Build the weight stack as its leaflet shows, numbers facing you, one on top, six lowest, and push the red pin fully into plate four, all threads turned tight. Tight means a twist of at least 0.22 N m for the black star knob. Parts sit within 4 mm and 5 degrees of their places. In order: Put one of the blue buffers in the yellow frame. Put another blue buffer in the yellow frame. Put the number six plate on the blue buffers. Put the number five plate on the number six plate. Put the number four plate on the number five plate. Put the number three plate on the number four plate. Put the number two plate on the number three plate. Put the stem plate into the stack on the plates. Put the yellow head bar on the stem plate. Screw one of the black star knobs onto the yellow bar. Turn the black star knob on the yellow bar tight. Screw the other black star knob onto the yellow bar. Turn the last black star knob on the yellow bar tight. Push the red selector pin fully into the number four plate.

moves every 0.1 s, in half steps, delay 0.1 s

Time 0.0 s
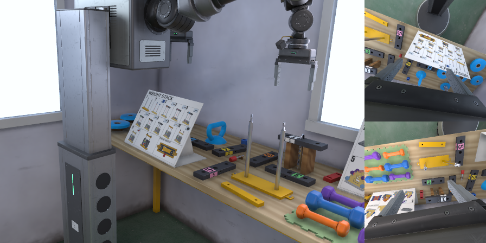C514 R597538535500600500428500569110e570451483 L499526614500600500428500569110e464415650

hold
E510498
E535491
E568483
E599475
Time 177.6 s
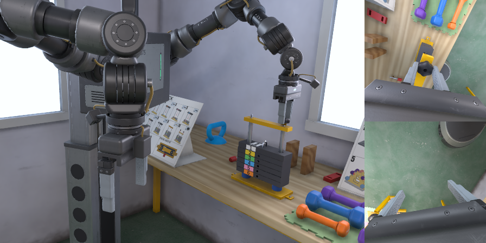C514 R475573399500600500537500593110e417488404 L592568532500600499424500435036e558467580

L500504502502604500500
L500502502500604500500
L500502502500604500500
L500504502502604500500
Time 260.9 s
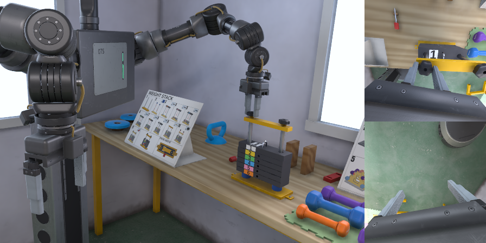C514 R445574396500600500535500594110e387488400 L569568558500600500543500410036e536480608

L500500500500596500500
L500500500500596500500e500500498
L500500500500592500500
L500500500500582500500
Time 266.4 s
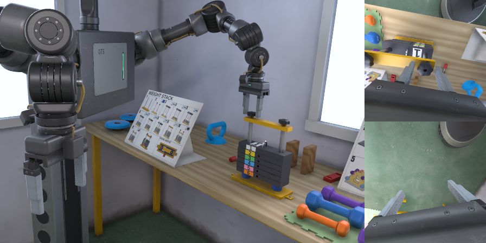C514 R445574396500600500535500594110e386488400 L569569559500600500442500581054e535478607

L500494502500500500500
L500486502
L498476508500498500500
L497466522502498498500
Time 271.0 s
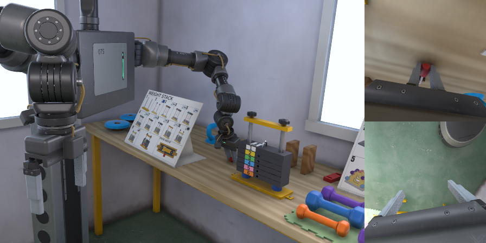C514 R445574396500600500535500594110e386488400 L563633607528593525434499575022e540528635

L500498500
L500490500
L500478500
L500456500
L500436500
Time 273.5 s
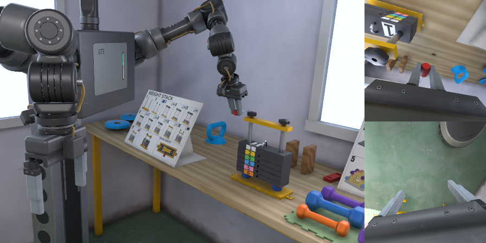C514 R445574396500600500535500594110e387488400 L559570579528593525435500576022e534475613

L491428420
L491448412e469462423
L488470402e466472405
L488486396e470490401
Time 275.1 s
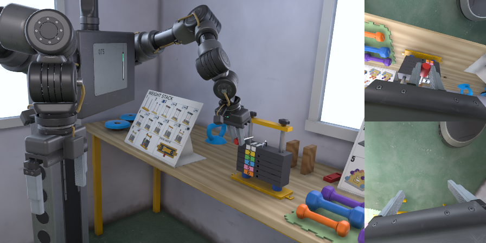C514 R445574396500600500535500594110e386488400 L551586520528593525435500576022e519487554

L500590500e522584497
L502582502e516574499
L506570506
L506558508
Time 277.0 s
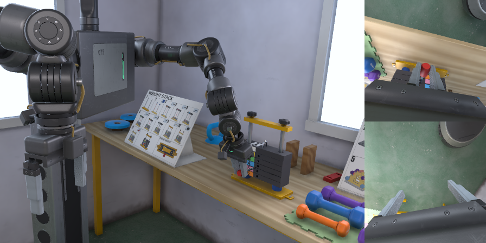C514 R445574396500600500535500594110e386488400 L557614525528593524436500576022e526514556

L508498508
L508500510
L508500510
L508500508
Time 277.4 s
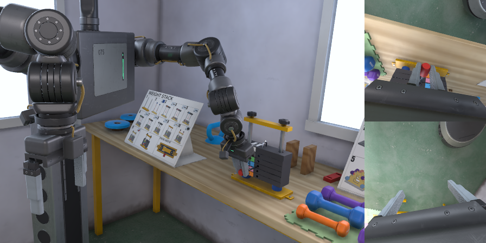C514 R445574396500600500535500594110e386488400 L558614526528593524436500576022e527514557

L508498508
L508500508
L510500508
L508500510
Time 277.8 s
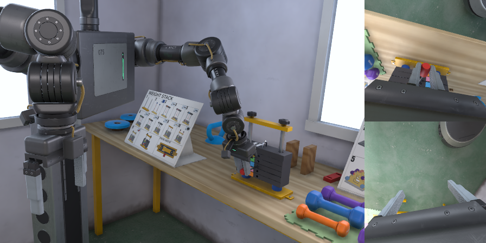C514 R445574396500600500535500594110e386488400 L560614528529593524436500576022e528514558

L510500508500500498500
L510500508
L508500508
L508498508
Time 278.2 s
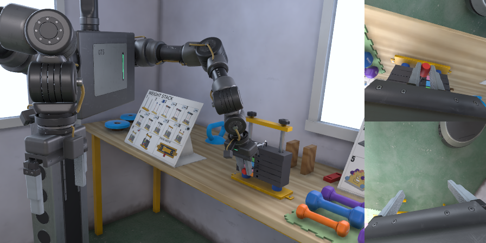C514 R445574396500600500535500594110e386488400 L562614529529593525435500576022e529514559

L508498508
L510500510
L510500510
L508500508
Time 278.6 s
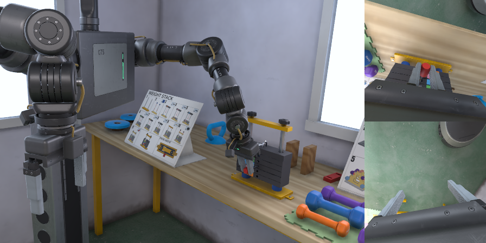C514 R445574396500600500535500594110e386488400 L564614531529593524435500576022e530514561

L508500508
L508500508
L510500508
L510500508e506504510
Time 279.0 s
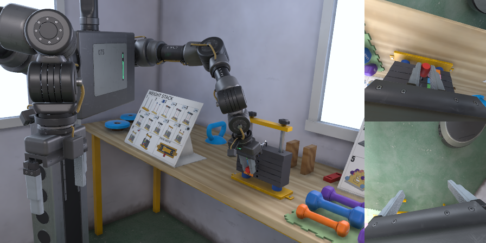C514 R445574396500600500535500594110e386488400 L566614533529592524435500576022e530514562

L508500508e509508514
L508500508
L510500508
L510498508
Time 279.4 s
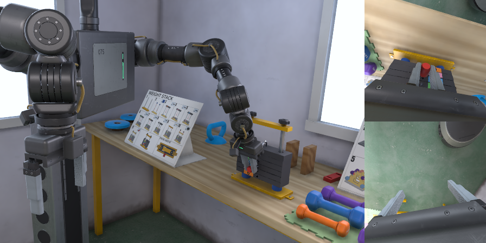C514 R445574396500600500535500594110e386488400 L568614534529593524435500576022e532515564

L508498508
L508498508
L510500508
L510500510
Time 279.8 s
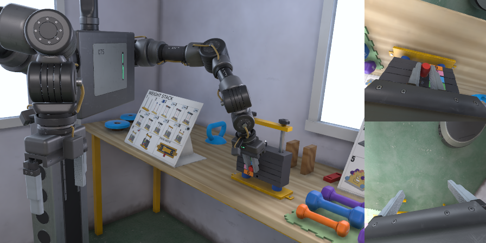C514 R445574396500600500535500594110e386488400 L570614536529592524435500576022e532515565

L508500508
L508500508
L508500508
L510500508
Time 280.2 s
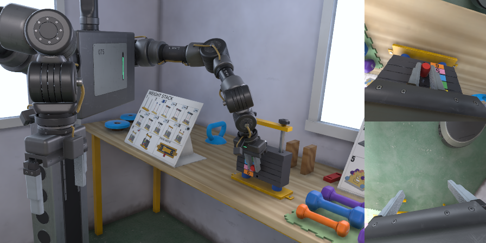C514 R445574396500600500535500594110e386488400 L572614537529593525435500576022e533515566

L512500512
L517500513
L519500515
L502502502500500500500
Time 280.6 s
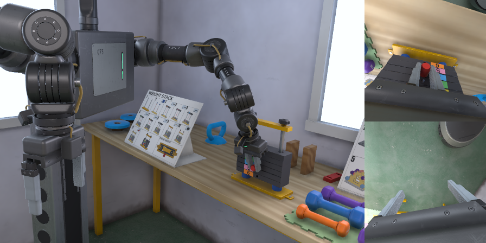C514 R444574395500600500535500594110e386488400 L572614538528593524435500576022e533515567

L502500502500500498500
hold
hold
hold
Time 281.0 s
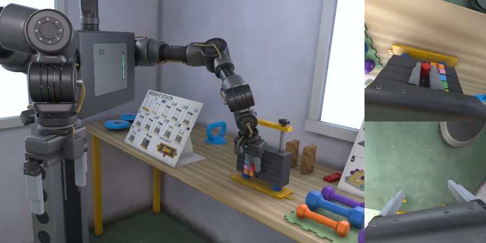C514 R445574396500600500535500594110e387488400 L572614538528593523435500576022e533514568

R498500500 L504500502
L504500502502500498524
hold
hold
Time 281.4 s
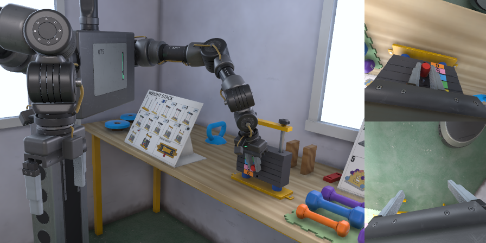C514 R444574396500600500535500594110e386488400 L572614538528593524435500576022e533515567

L502500502
hold
hold
hold
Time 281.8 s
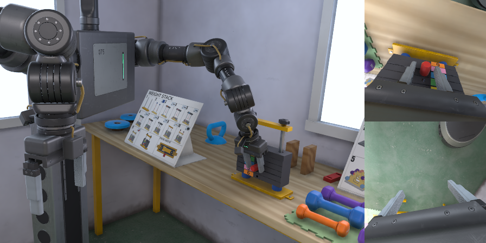C514 R444574396500600500535500594110e386488400 L572614538529593524435500576046e533515567

L498498498
L496494496
L492488492
L486480489
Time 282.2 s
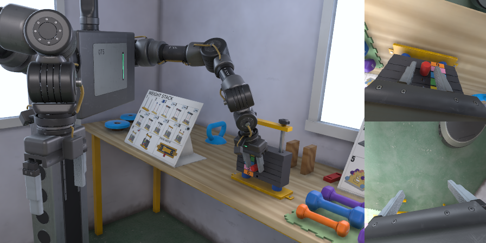C514 R444574396500600500535500594110e386488400 L572613537529593524435500576046e533514567

L477470483
L473460477
L469450473
L465444471
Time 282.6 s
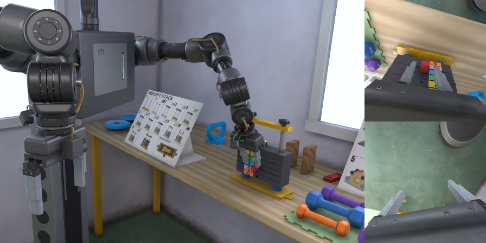C514 R444574396500600500535500594110e386488400 L567606533529593524436500576046e532510565

L463434467
L461430465e475444475
L463432467e469438471
L465438469
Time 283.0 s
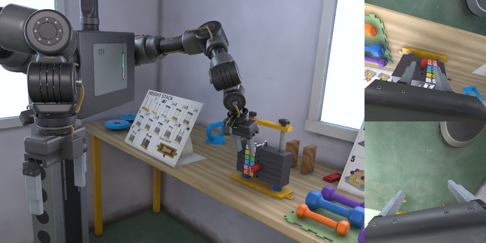C514 R444574396500600500535500594110e386488400 L559593527529593524436500576046e528500562

L471448475
L479462481
R502498502 L490476490
L494488494
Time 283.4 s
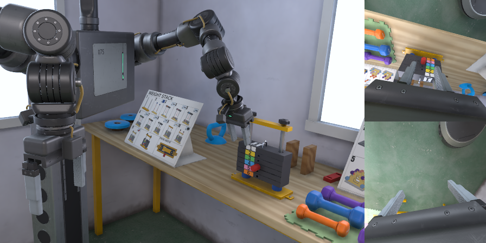C514 R444574396500600500535500594110e386488400 L553583522529593524435500576046e523491558

hold
hold
hold
hold
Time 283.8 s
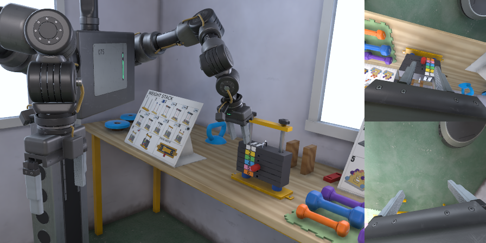C514 R444574396500600500535500594110e386488400 L553582521529593524435500576046e523490558

hold
hold
hold
hold
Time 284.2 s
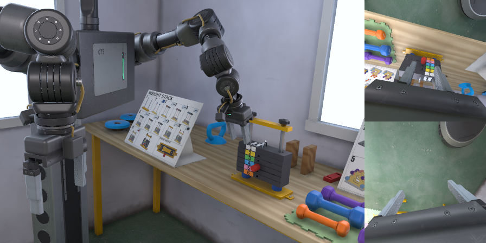C514 R444574396500600500535500594110e386488400 L553582521529593524435500576046e523490558

hold
hold
hold
hold
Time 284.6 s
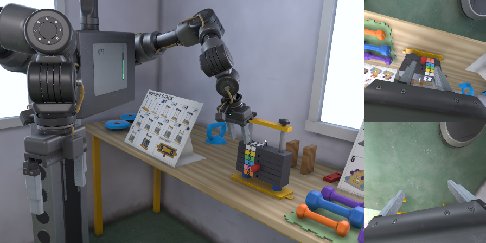C514 R444574396500600500535500594110e386488400 L553582521529593524435500576046e523490558

done
